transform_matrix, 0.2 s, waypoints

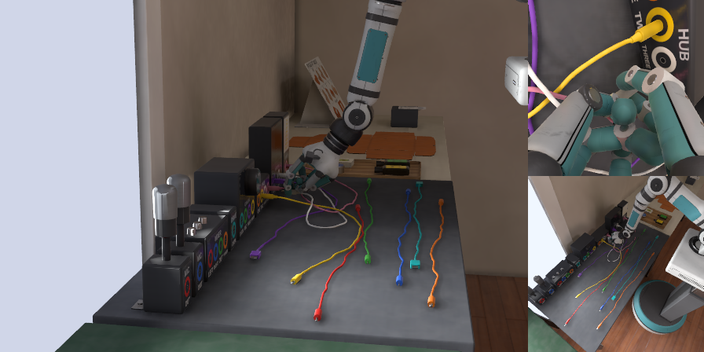R 663 18 39, 61 0 -79, 25 -95 19, 16, tips 0 13 125, 15 -6 146, 8 14 146, 15 -11 103, 22 8 80. Base. Camera 359 1984 519, 19 -96 -21, -98 -19 0
matrix: 0.753 0.248 0.609 0.663 0.313 -0.950 0.000 0.018 0.579 0.191 -0.793 0.039; gripper: 0.016; thumb: 0.000 0.013 0.125; index: 0.015 -0.006 0.146; middle: 0.008 0.014 0.146; ring: 0.015 -0.011 0.103; little: 0.022 0.008 0.080
base: 0.000 0.000 0.000

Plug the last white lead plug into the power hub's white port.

matrix: 0.752 0.249 0.610 0.677 0.314 -0.950 0.000 0.021 0.580 0.191 -0.792 0.036; gripper: 0.024; thumb: 0.000 0.028 0.101; index: 0.005 0.012 0.137; middle: 0.010 -0.007 0.137; ring: 0.012 -0.017 0.093; little: 0.019 0.006 0.093
